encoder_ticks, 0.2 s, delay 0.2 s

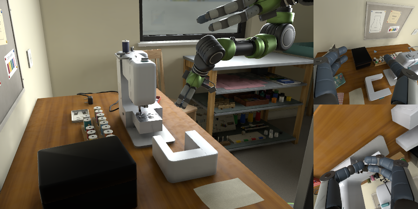R joints -22 -5 97 -34 -95 -38, 487 -140 103, 48 6 -88, 33 91 24, 3, tips 0 -11 129, 12 6 129, -12 11 131. L joints 16 -15 137 64 -78 51, 520 191 420, 93 -13 -34, -14 -99 0, 86, tips 0 52 146, 12 -51 146, -12 -51 146. Torso joints 728. Base. Camera 721 726 433, -16 -93 -34, -99 17 0
1797,1992,3150,1662,968,1614,3,0,-11,129,12,6,129,-12,11,131,2229,1877,3606,2773,1156,2628,86,0,52,146,12,-51,146,-12,-51,146,728,0,0,2048

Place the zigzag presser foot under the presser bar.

1787,2021,3078,1483,1203,1339,0,0,-9,128,12,7,129,-12,7,129,2229,1877,3606,2773,1156,2628,86,0,52,145,12,-51,146,-12,-51,146,728,0,0,2048
